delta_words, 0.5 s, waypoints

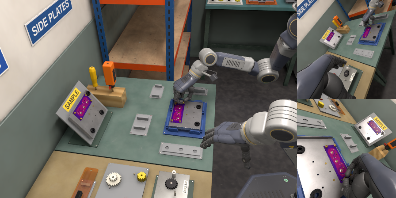R 111 828 982, -6 100 -2, -92 -6 -38, 0, tips 17 35 106, 19 54 108, 6 43 71, -9 41 64, -22 39 58. L 187 611 502, 0 100 0, 67 0 -74, 96, tips 15 12 123, 21 -106 124, 4 -106 125, -13 -107 122, -28 -104 102. Base. Camera 864, -3 63 78, 100 6 0

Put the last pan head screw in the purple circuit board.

R right 1 down 6 tipaway 0t500501500i500498499m500500501r500500500l500500500 L right 0 B500500500
